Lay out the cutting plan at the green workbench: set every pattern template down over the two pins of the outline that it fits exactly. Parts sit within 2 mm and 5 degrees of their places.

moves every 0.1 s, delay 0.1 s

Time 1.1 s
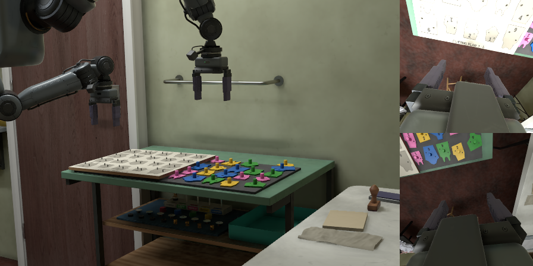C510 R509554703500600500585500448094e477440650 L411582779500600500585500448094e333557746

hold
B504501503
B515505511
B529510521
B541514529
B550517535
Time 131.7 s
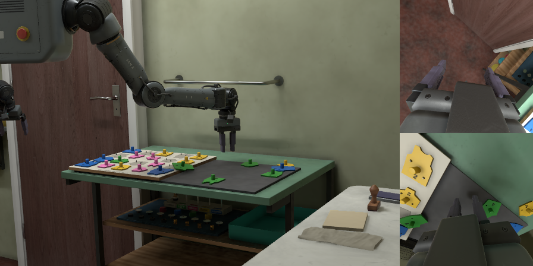C510 R528618816499600500597501525030e456552766 L296602873501591542600500497094e280566767

R539506477499512500500
R525509486500508500500
R512510493500504499500
R503507497
hold
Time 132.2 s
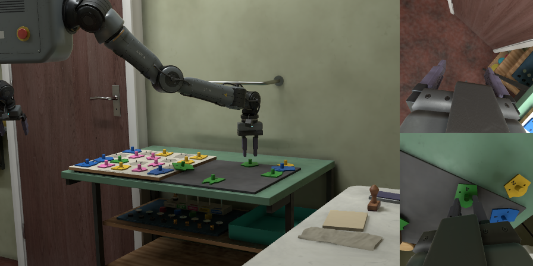C510 R546621806499600500600501506030e471540765 L296602873501591542600500497094e280566767

hold
hold
R499508501
R499515501500500500470
R500513500
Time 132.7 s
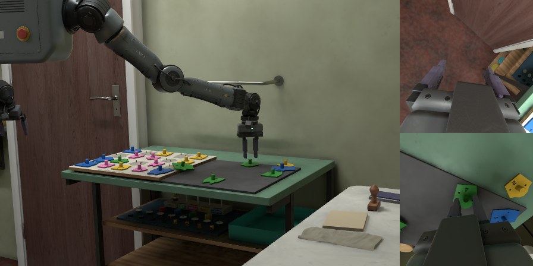C510 R546623806500600500600500506030e471540766 L296602873501591542600500497094e280566767

R501507500
hold
hold
hold
hold
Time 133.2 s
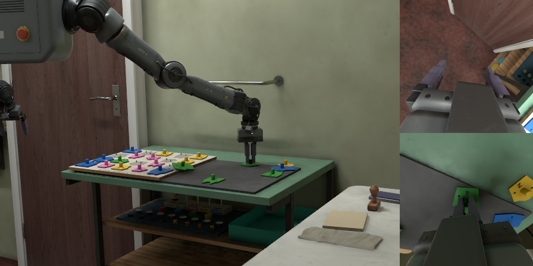C510 R546627806500600500600500506013e473537767 L296602873501591542600500497094e280566767

hold
hold
R498492501
R494483502
R481478502500502500500
R468477503500503500500
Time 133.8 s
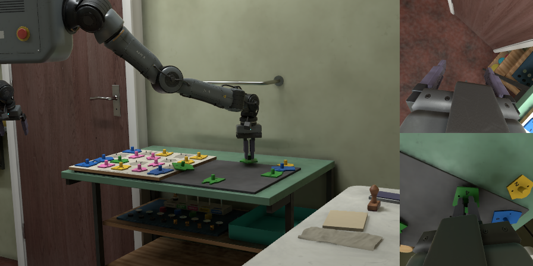C510 R545622807500600500600500506012e470541765 L296602873501591542600500497094e280566767

R455483504500504501500
R443491505500505501500
R434498507500506501500
R431501507500506501500
R432501508500506501500
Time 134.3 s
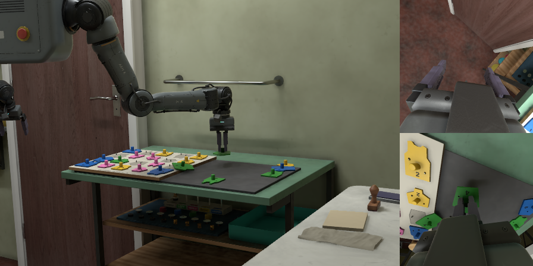C510 R516615809500600500600500496012e444559760 L296602873501591542600500497094e280566767

R433501508500506500500
R433501508500506500500
R432501508500506501500
R432500508500506501500
R433500508500505501500
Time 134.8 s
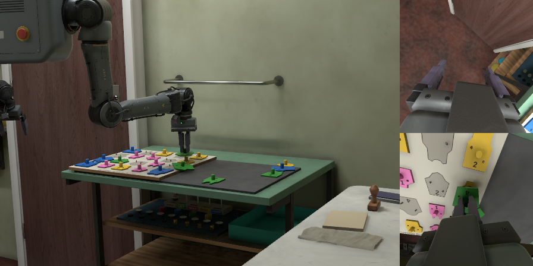C510 R479615812501600500599500485012e417567750 L296602873501591542600500497094e280566767

R433501507500505501500
R434501507500506501500
R439503507500506501500
R448507507500505500500
R463511505500503500500
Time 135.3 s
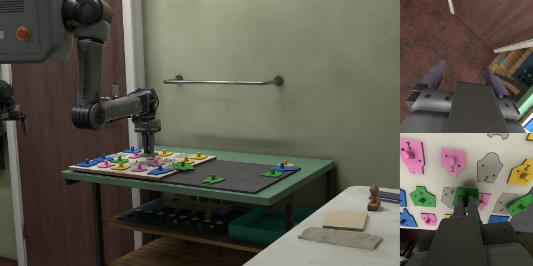C510 R444616815500600500597500475012e406567735 L296602873501591542600500497094e280566767

R480513502
R492510501
R498505501
hold
R501500500
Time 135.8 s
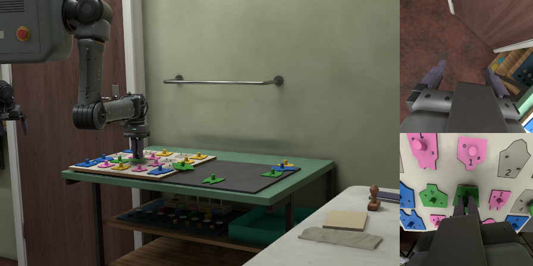C510 R436621816500600500596500473012e407566730 L296602873501591542600500497094e280566767

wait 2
R500501500
R500502500
R500504499
R500505499
R500506500
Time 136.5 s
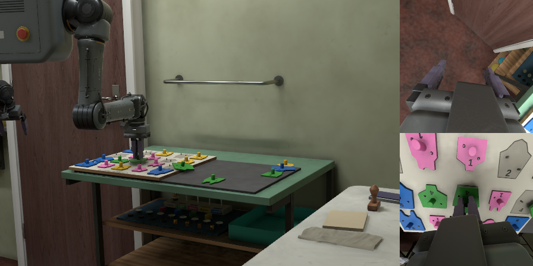C510 R436622816500600500596500473012e407566730 L296602873501591542600500497094e280566767

R500505500
hold
R500501500
hold
hold
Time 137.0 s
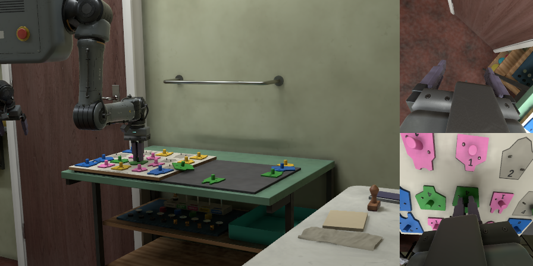C510 R436624815500600500596500473012e408566730 L296602873501591542600500497094e280566767

R500500500500501500518
hold
hold
hold
hold
hold
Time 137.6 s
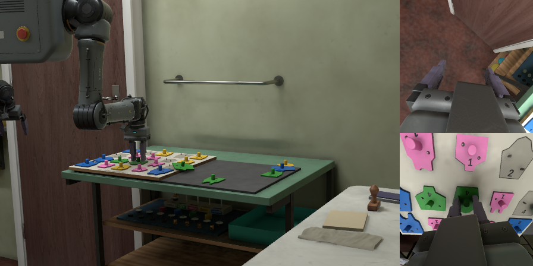C510 R436624816500600500596500472030e408566730 L296602873501591542600500497094e280566767

R501499500
R504493499500501500500
R510487497500504500500
R526485490500512500500
R541488482500520500500
R555495473499526500500
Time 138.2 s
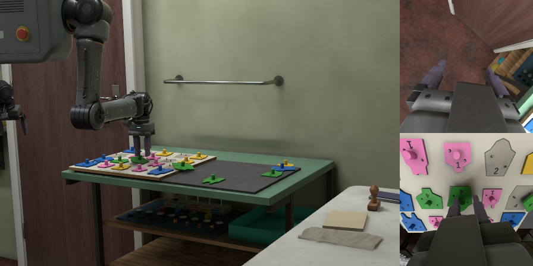C510 R443618814499600501592501461032e406566731 L295602874501590543600500497094e280566767

R559500468499528499500
R558504465499529499500
R553503464500529499500
R548501462500529499500
R546500459499528499500
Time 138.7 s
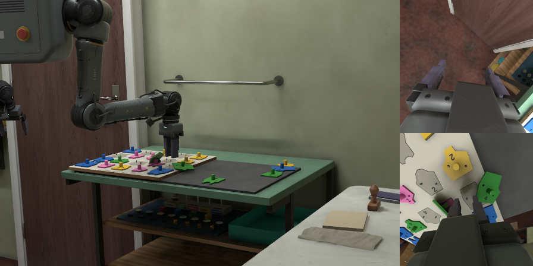C510 R473618796499600501560501420030e405567736 L296602873501591543600500497094e280566767

R545500455499528499500
R542499453499529499500
R537500451499529499500
R534500449500528499500
R531500447500528500500
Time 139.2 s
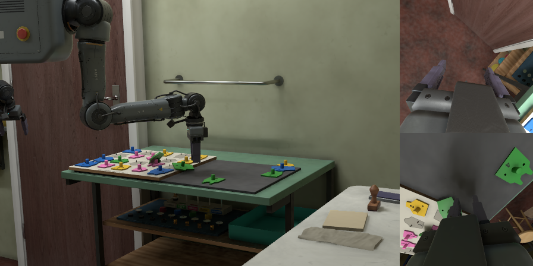C510 R495618771500600500510500400030e411567739 L296602873501591542600500497094e280566767

R528501446499527500500
R522504452499524499500
R516507461500520499500
R509509475500513500500
R504509488499506500500
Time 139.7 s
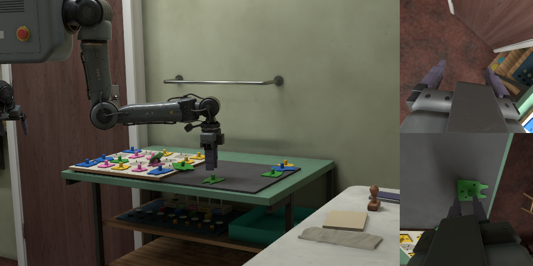C510 R508620747500600501466501406030e418567740 L296602873501591542600500497094e280566767

R501506495
hold
hold
hold
R501508501
R500515501500500500470
